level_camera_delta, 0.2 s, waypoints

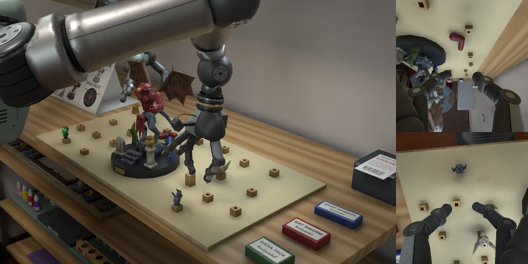R 5 552 1085, -13 98 -12, -67 0 75, 34, tips 0 -26 144, 23 102 129, 0 25 147, -23 102 129. L -120 489 1484, 45 76 -47, 76 -6 64, 35, tips 0 27 145, 23 -102 129, 0 -26 147, -23 -102 129. Base. Camera 638, 0 39 92, 100 0 0

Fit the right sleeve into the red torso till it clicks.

R500500500500500500501t500500500i500500500m500500500r500499500 L518544490488497499500t500499500i500500500m500500500r500500500 B500500500
